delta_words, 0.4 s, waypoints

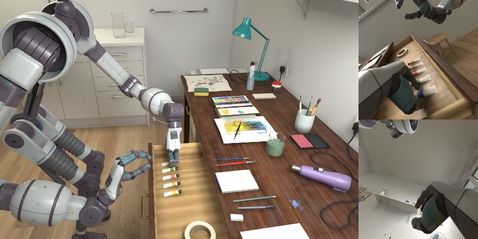R -126 629 750, 86 -2 50, -1 -100 -1, 28, tips 22 33 153, 30 82 155, 6 82 154. L -35 843 1004, 0 100 -3, -14 3 99, 13, tips 21 -35 153, 23 -82 154, 9 -54 93. Camera 863, 0 51 86, 100 0 0

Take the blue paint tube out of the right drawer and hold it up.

R right 2 down 1 tipaway 0 close 1t500499500i500500500m500501500 L right 0 tipnear 1 close 7t500494501i501505500m500500500
